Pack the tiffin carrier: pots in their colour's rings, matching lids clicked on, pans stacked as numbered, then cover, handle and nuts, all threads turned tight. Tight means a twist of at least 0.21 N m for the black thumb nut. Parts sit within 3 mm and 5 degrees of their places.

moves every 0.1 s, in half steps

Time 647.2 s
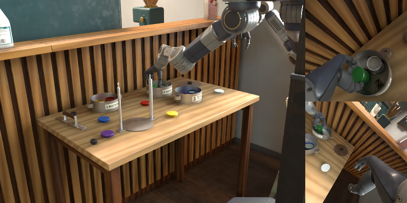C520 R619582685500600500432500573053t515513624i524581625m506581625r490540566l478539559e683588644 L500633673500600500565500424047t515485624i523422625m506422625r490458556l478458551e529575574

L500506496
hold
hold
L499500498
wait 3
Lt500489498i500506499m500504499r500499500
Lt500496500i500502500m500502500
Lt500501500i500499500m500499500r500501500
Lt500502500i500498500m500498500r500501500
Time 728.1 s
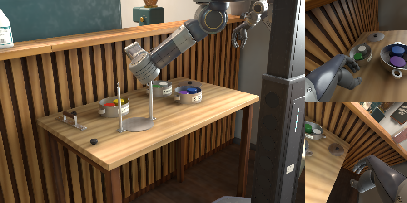C520 R617582686500600500444500583024t515527624i524566625m506566625r490540566l479539560e675588636 L494619642530595506509503400020t515471624i524435625m506436625r490460566l479461560e491574536

L467494535505438487500
L461494537506438489500
L455494538506436489500
L449494540505436487500e508514531
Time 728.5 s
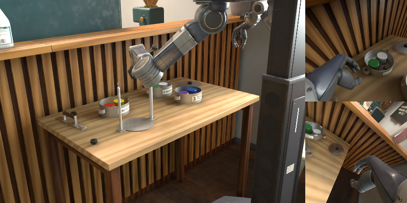C520 R617582686500600500444500583024t515527624i524566625m506566625r490540566l479539560e675588636 L485618651531592525554504416020t515471624i524435625m506436625r490460566l479461560e494578538

L445494540505438487500
L451496533504450490500
L462498524501462493500
L479498513501478497500
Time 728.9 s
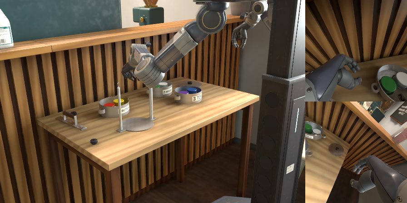C520 R617582686501600500444500583024t515527624i524566625m506566625r490540566l479539560e675588636 L474617659527588538582500442020t515471624i524435625m506436625r490460566l479461560e496580546

hold
hold
hold
hold
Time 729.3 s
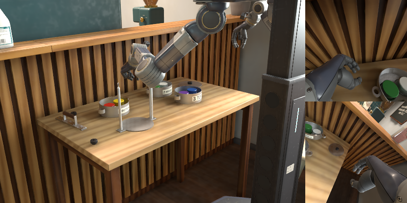C520 R617582686500600500444500583024t515527624i524566625m506566625r490540566l479539560e675588636 L473617660525588540583501445020t515471624i524435625m506436625r490460566l479461560e496580547

hold
hold
L501500497
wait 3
B497506503
B491517508
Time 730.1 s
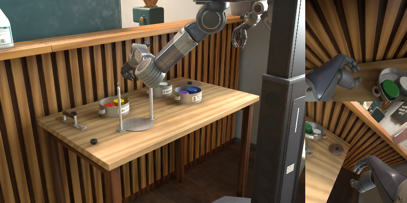C520 R616582686500600500443500582024t515527624i524566625m506566625r490540566l479539560e674588635 L473617659525588539584501445020t515471624i524435625m506436625r490460566l479461560e496581546

L498498494 B485529514
R494492485 B480540519
B475548522
B472552524
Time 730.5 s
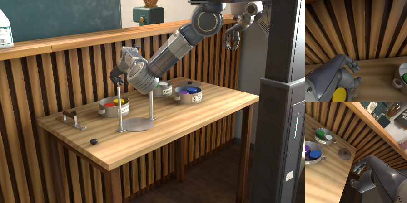C520 R600582669500600500439500579024t515527624i524566625m506566625r490540566l479539560e661588623 L459617635523588541586501450020t515471624i524435625m506436625r490460566l479461560e488581523

B472552525
B474549524
B478543521
B482534517
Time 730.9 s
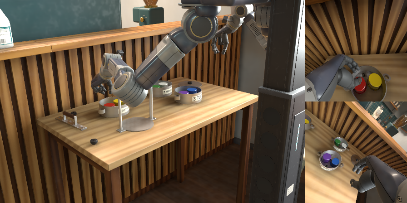C520 R583582648501600500434500575024t515527624i524566625m506566625r490540566l479539560e645588605 L444617605521588543590501455020t515471624i524435625m506436625r490460566l479461560e479581493

B488524512
B494512506
hold
hold
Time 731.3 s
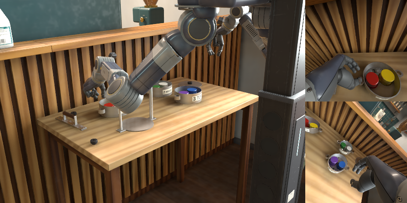C520 R575582639501600500432500573024t515527624i524566625m506566625r490540566l479539560e641588599 L437617592519588543591501458020t515471624i524435625m506436625r490460566l479461560e477580484

hold
hold
hold
hold
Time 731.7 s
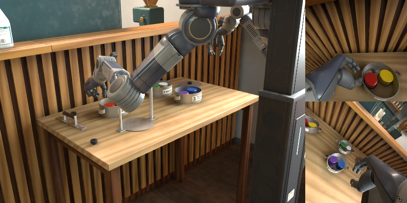C520 R576582640500600500432500573024t515527624i524566625m506566625r490540566l479539560e641588599 L438617593519588543591501458020t515471624i524435625m506436625r490460566l479461560e477580484

hold
hold
hold
R483506496499500503500t500497500i500502500m500503500 L502512499t500502500i500498500m500497500
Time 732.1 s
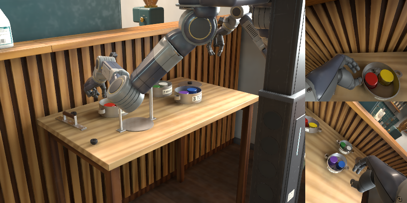C520 R576582639500600500432500573024t515527624i524566625m506566625r490540566l479539560e641588599 L438617592519588543591501458020t515471624i524435625m506436625r490460566l479461560e477581484

R461514494497500503500t500490500i500510500m500510500 L502528499t500511500i500490500m500489500
R430526492494500507500 L500534500t500512500i500489500m500488500
R402536492491500510500 L501530502
R389542491491498510500 L500518500
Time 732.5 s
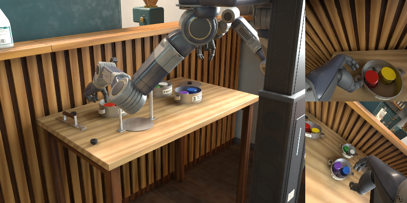C520 R561588638496600495432501573043t515518624i524576625m506576625r490540566l479539560e633590601 L438623593519588543591501458041t515481624i524425625m506424625r490460566l479461560e479583485

R386544490491498510500e451504518 L502506499
R385544488490500513500e451502518
R385542488490500513500
R386542490490500513500
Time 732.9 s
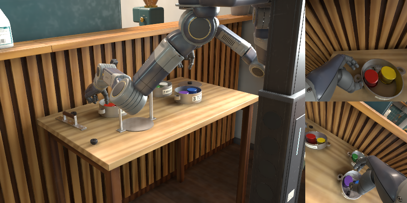C520 R535597636488598487431501572044t515517624i524576625m506576625r490540566l479539560e622590606 L438624593519588543591501458044t515483624i524424625m506424625r490460566l479461560e480583485

R385542493492500512500
R384544491492498512500
R386544490491498515500e440488516
R386544490491500515500e438486517
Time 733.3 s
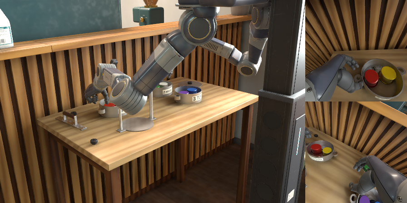C520 R509607633481596479430501571044t515517624i524576625m506576625r490540566l479539560e608589609 L438624593519588543591501458044t515483624i524424625m506424625r490460566l479461560e480583485

R385542493490502513500e430482513
R385542493490500513500e423478508
R385542493491500515500e420476505
R389542493493500514500e416472500
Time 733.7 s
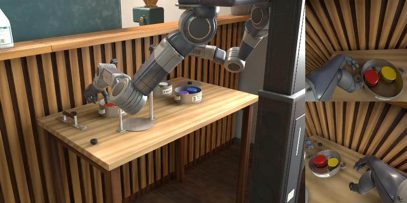C520 R483617631473592472429501571044t515517624i524576625m506576625r490540566l479539560e592584611 L438624593519588543591501458044t515483624i524424625m506424625r490460566l479461560e480583485

R396538493492500512500
R420526496493502509500
R450514499497502508500
R478504500
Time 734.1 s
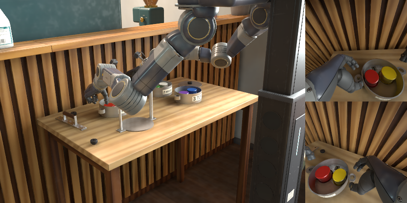C520 R464624630468589467429501571044t515517624i524576625m506576625r490540566l479539560e577578609 L438625593519588543591501458044t515483624i524424625m506424625r490460566l479461560e480583485

R496500502
hold
L502498499
hold
hold
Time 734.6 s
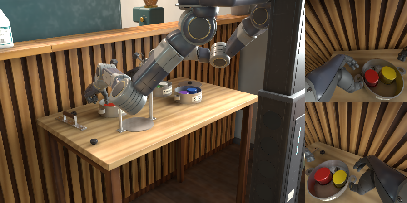C520 R464624630467588467429500571044t515517624i524576625m506576625r490540566l479539560e576578609 L438624593519588543591501458044t515483624i524424625m506424625r490460566l479461560e480583485

R501512497 L501512497499500498500
R500528496498500501500 L501528497
R500536496 L501536497
R501538497 L502538499
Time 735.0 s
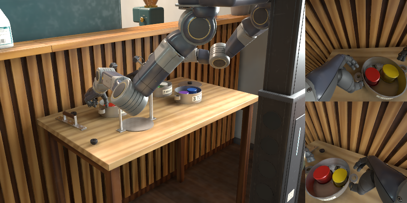C520 R463630629467588466430500571044t515517624i524576625m506576625r490540566l479539560e575579608 L437630592520588543591500458044t515483624i524424625m506424625r490460566l479461560e481584485

R503536497 L502536499e500502506
R504530498 L502530499
R504516500 L502514499
hold
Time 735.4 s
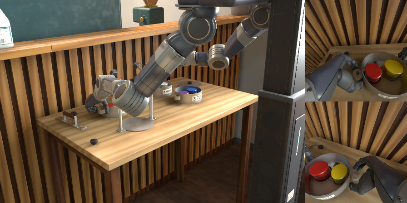C520 R463636629467588466429500571044t515517624i524576625m506576625r490540566l479539560e574580606 L437636592520588543591500458044t515483624i524424625m506424625r490460566l479461560e481585486

hold
R502496499
hold
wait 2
R503496497
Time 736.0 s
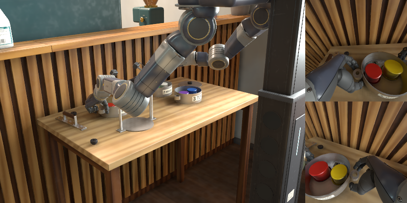C520 R463636629467588466430500571044t515517624i524576625m506576625r490540566l479539560e574579606 L437636592520588543591500458044t515483624i524424625m506424625r490460566l479461560e482585486

hold
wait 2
Rt500508500i500492500m500492500 L502500499t500491500i500508500m500508500
Rt500512500i500488500m500488500 Lt500487500i500511500m500511500
Ri500489500m500489500 Li500511500m500511500
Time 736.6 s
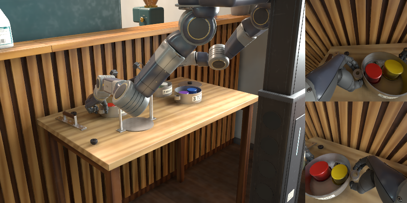C520 R463636629467588466430500571031t515524624i524570625m506570625r490540566l479539560e574580606 L437636592520588543591500458030t515476624i524430625m506430625r490460566l479461560e482585486

Rt500504499i500498499m500498499 Lt501491498i499503499m500503499r500500499l500500499
Rt502518494i499493497m500493496r500501498l500500498 Lt502479492i499508497m500507496r500500497l500500497
Rt504533487i498485495m500486493r500500497 Lt504465485i498515494m500514493l501500497
Rt505538483i497481494m499482492r500500497l501500497 Lt504465484i498518494m499516493r500500497
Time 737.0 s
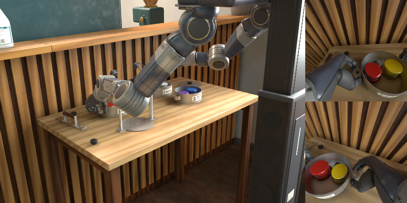C520 R463636629467588466429500571023t515529623i524566625m506566624r490540563l479539558e574580606 L437637592520588543591500458022t515470623i524433625m506433624r490460563l479461557e482585486

Rr500500497 Lt505464483i497522493m499519492r500500497l501499498
Rt505537483i497479493m499480492r500500497l501501497 Lt505463483m499520492l501499498
Rm500481492r500500497 Lt505464483m500519492r500500497l500500498
R504486500t505534485i497481493m500483493r500500497l500500498 L504486498t505466485i497520493m500516493r500500497l500500498
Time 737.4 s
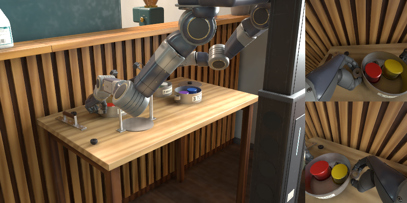C520 R463636629467588466429500571022t515529623i525566625m505566624r490540560l479540555e574580606 L437636592520588543591500458021t515471624i524433625m506434624r490460560l479460554e482585486

R504466498t504531487i497484494m500485494r500501497l500500498 L503466497t504469487i498517494m500514494l500500498
R510436487t504528489i497485495m500487495l500500498 L506436489500502500500t504472489i498516495m500513495r500499497l500499498
R523404471500504500500t504526491i498486496m501488496r500501498l500501498e534504519 L514406475500506500500t503474491i498515496m500512496l500499498e482478471
R536384455500510500500t503524492i498487496e537506517 L520384464500510500500t503476492i498514496m500511496e478470462
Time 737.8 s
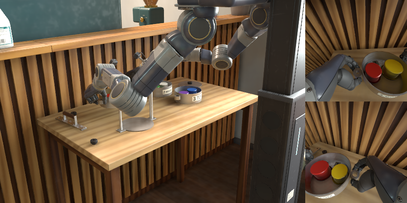C520 R466620625466588467431500572023t515528624i524566625m506566625r490541557l479540552e579580608 L439621589521588542590500456022t515471624i524433625m506434625r490459557l478459552e480583482

R542380444500514500500t503523492m500489496r499501499l500501499e530508509 L522380459500514500500t502477492i498513496m499510496r499499499l500499499e475464460
R544382439500514500500t502522492i497488496l500501499e517504506 L523382456500516500500t502479493i498512496e475462460
R542384440500514500500t502521493i498489496m500490496r499501499e503496507 L523384456500516500500t502480494i498511497m500509497r500498499e474458463
R542386440500514500500t502520494i498489497m500491497r500501499e490486508 L523384456500516500500m500508497e476454467
